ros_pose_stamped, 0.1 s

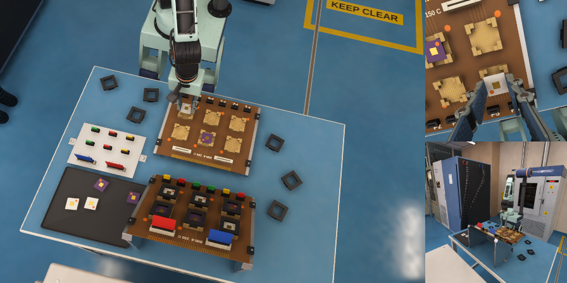R 312 112 929, 1 0 -100, 1 -100 0, 34. Base. Camera 853 250 1918, -40 -2 -91, -22 97 7
pose: {position: {x: 0.3116, y: 0.1118, z: 0.9286}, orientation: {x: 1.000, y: 0.003, z: 0.003, w: 0.000}}
gripper: {position: 0.0338}
base: {forward: 0.0000, left: 0.0000, turn_left: 0.000}

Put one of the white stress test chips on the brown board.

pose: {position: {x: 0.3106, y: 0.1119, z: 0.9196}, orientation: {x: 1.000, y: 0.002, z: 0.004, w: -0.003}}
gripper: {position: 0.0250}
base: {forward: -0.0002, left: 0.0003, turn_left: 0.000}
